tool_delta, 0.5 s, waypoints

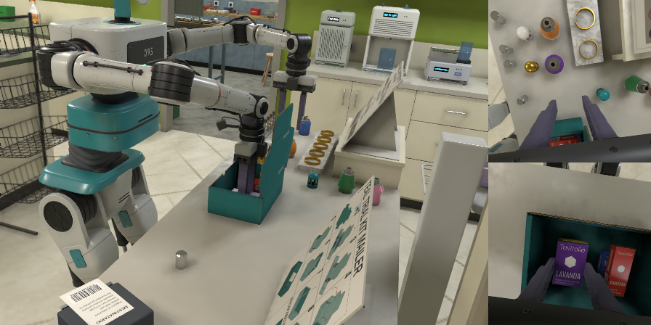R 48 565 1141, 0 100 0, 33 0 94, 56. L 183 431 1397, 1 100 0, 94 -1 -33, 49. Base. Camera 1415, 3 38 92, 100 -8 0

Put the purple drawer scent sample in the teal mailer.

R501500506500499499516 L500500501500500500500 B500500500
